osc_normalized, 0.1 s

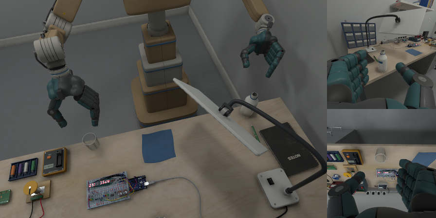R 592 -429 193, 41 -1 -91, 1 100 0, 99, tips 0 -64 181, 43 61 184, 14 61 184, -14 61 184, -43 61 184. L 490 377 153, 86 -49 -13, -49 -87 1, 85, tips 0 57 181, 43 -54 184, 14 -54 184, -14 -54 184, -43 -54 184. Camera 1085 -176 875, -55 8 -83, 23 97 -5

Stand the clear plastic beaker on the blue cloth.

[0.001, -0.002, -0.054, 0.000, 0.000, 0.000, -0.28, 0.000, 0.000, 0.000, 0.000, 0.000, 0.000, 0.000, 0.000, 0.000, 0.000, 0.000, 0.000, 0.000, 0.000, 0.000, -0.001, 0.000, -0.053, 0.000, 0.000, 0.000, -0.10, 0.000, 0.000, 0.000, 0.000, 0.000, 0.000, 0.000, 0.000, 0.000, 0.000, 0.000, 0.000, 0.000, 0.000, 0.000]
